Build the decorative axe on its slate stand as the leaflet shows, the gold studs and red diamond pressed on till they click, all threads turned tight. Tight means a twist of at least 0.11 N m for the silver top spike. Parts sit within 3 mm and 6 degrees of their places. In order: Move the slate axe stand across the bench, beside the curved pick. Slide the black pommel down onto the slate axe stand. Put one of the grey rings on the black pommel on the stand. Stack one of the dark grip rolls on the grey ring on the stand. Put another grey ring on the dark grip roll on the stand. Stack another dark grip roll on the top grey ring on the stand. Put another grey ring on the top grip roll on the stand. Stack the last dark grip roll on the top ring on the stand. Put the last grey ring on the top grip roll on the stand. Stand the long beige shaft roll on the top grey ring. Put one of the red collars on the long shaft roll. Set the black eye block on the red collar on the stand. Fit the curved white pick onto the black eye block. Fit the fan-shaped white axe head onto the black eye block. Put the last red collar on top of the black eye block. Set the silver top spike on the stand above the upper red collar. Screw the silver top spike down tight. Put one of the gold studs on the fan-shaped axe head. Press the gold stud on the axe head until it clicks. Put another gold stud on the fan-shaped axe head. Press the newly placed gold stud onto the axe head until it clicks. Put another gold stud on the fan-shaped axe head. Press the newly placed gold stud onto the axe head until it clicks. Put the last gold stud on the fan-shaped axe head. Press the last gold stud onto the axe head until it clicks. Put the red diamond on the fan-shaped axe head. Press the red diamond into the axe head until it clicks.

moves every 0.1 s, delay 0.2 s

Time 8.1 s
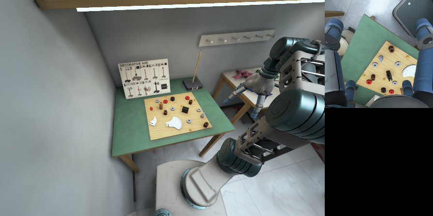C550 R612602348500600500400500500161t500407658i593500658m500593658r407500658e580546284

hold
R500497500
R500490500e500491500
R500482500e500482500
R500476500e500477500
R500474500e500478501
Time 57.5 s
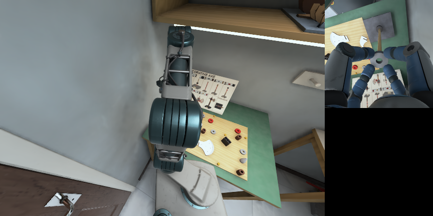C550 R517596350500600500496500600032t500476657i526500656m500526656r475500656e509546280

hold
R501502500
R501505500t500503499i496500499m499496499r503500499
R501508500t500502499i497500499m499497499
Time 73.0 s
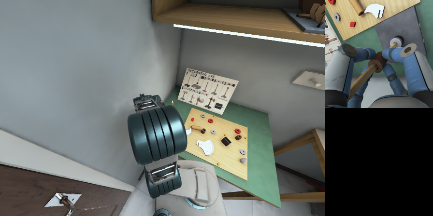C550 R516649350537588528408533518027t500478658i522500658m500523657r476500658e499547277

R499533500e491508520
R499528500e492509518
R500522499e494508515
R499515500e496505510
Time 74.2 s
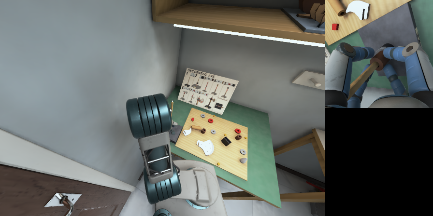C550 R516667349537588529407533518038t500472658i528500658m500529658r471500658e495552289

Rt500499500
hold
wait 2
R497493497
R493485494
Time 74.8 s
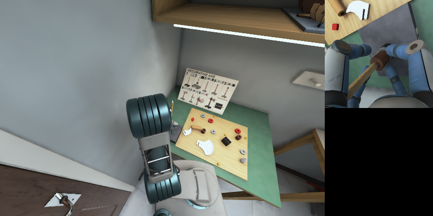C550 R516667350537588529407533518047t500467658i532500658m500533658r468500658e495552289

R486479488
R481478483t500496500i504500500m500504500r496500500
R481479474497500500500
R487480466494501500500
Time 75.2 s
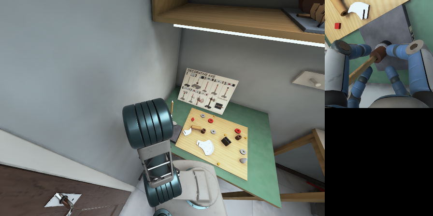C550 R511659345537588529407533518048t500467658i533500658m500533658r467500658e495549279

R502481458488500500500
R519482454483499500500
R536484460480496502500e513497476
R548488471478493503500e508499490
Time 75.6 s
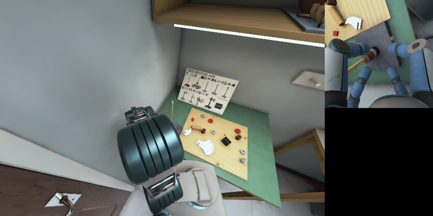C550 R511651328537592516407535513054t500463658i536500658m500537658r464500658e499546265

R555493486479489504500
R559498501481486504500
R560502513484484505500
R560505519487483506500
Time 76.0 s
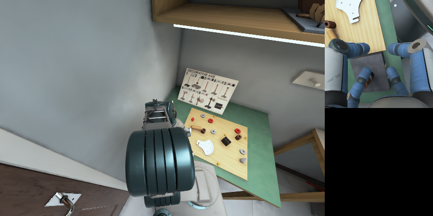C550 R532648320531595494405530489054t500463658i536500658m500537658r464500658e502546267

R559507524490482506500
R558508528492482506500
R557509530494481505500
R553510530496481505500
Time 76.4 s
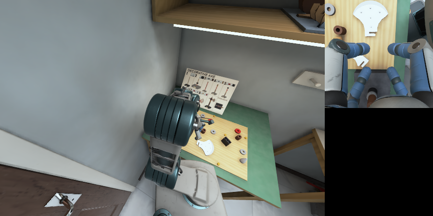C550 R556650329524596485409517461054t500463658i536500658m500537658r464500658e511548289

R538508523498486504500
R523505513499492502500e524493520
R514503507500494501500e522489512
R516505506500495501500e524492507
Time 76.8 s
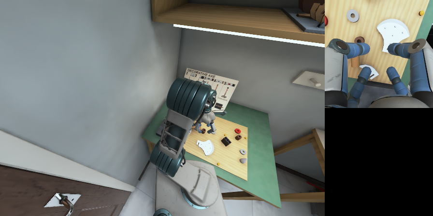C550 R572653339521597485418509443054t500463658i536500658m500537658r464500658e522549304

R515505506500495502500e523496505
R512503506500495502500e522498503
R512503507500496502500e522498503
R513504507500496502500e522499503
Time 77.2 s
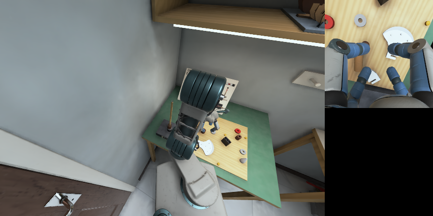C550 R578655341520597486423507437054t500463658i536500658m500537658r464500658e532547306

R516506508500494502500e528499504
R523510511501490504500e543500505
R531514513501488505500e556500505
R533517512502486506500e562502505
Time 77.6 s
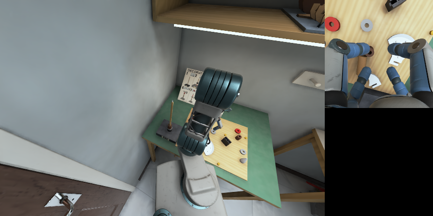C550 R586658345518598488429504430054t500463658i536500658m500537658r464500658e545546308

R529521509503486508500e562503502
R524524505504487509500e562506500
R521526501505488509500e559508497
R515525498506490509500e551509494
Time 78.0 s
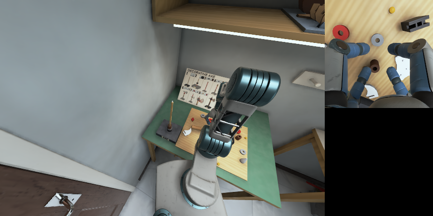C550 R597666349510599493444500417054t500463658i536500658m500537658r464500658e570548310

R507521496505492508500e538509493
R502511497504496505500
hold
R499500501501500501500
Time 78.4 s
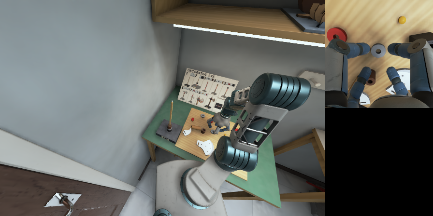C550 R601675348501600499454500411054t500463658i536500658m500537658r464500658e586551308

hold
R501501500
R501505500
R501512500e507506508
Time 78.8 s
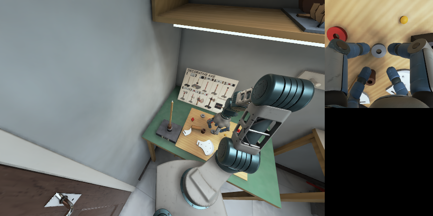C550 R601675348500600500454500411054t500463658i536500658m500537658r464500658e586551308

R501518501e510510511
R501521500e510512512
R500518500e507510510
R500512500
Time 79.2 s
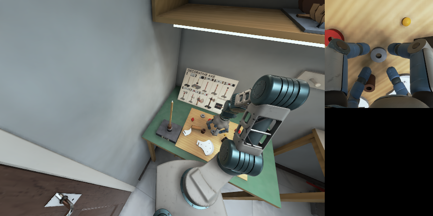C550 R601682348500600500454500411054t500463658i536500658m500537658r464500658e590555312

R500505500
Rt500503500i497500500m500497500r503500500
Rt500513500i488500500m500487500r513500500
Ri488500500
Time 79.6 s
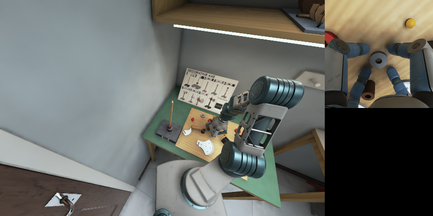C550 R602685348500600500454500411054t500464658i536500658m500537658r464500658e591557314

Rt500502499i497500499m500496499r503500499
Rt500505498i492500497m500491497r508500497
Rt500505497i491500496m500491496r509500496
Rt500507498
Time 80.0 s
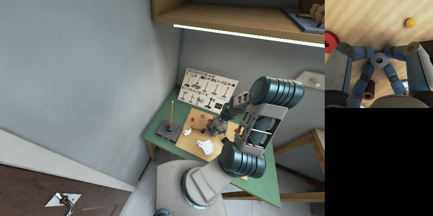C550 R601685348500600500454500411036t500473657i527500657m500528657r473500657e591557314

Ri492500498
Rt500504499
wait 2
R500495500
R499488500
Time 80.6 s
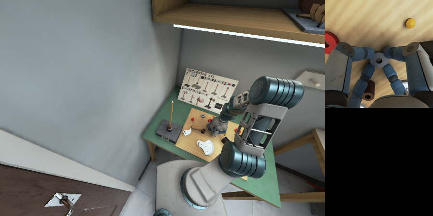C550 R602685348500600500454500411032t500475657i525500657m500526657r475500657e591557314

R495477499500499500500
R489467497500498500500
R479459494500497500500e486484459
R470453491499496500500e486486452
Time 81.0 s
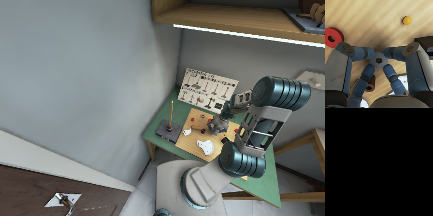C550 R599676347500600500455500411032t500475657i525500657m500526657r475500657e587552306

R465450489499497501500
R462449490499498501500
R462449490
R463448489499501500500
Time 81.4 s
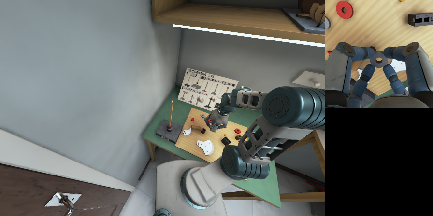C550 R586655344500600501458501409032t500475657i525500657m500526657r475500657e581547286

R464448490499503501500
R464447491499504501500
R464447492499506501500
R464446493499507500500i491500496m500493498
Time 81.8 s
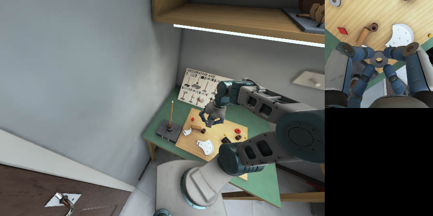C550 R571633340500600501455501411032t500475657i525500657m500526657r475500657e580547270

R464446495498508500500
R463447497498509501500
R462449500499511500500
R459452504499512500500
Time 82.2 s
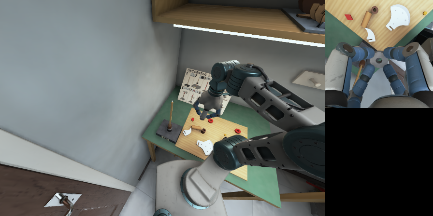C550 R556611337500600501445501416031t500475657i525500657m500526657r475500657e582549269

R454459510499513500500
R450467515499513500500i496500499
R447479520499515500500t500502500m500498499r502500500
R446492524499517500500t500498501i505500502m500503501r496500502
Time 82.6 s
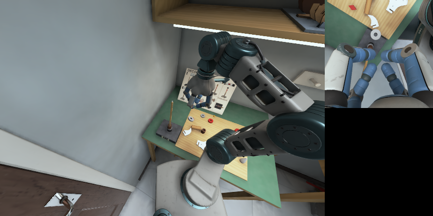C550 R537593340500600501431501428022t500479656i517500654m500519655r482500654e575548282

R454505523499515500500t500501500i500500501m500498500r500500501
R466512519500512500500t500498501i503500502m500503502r497500502
R481513511501508501500t500502499i497500499m500497499r503500499
Rt500498501i504500502m500504502r496500502
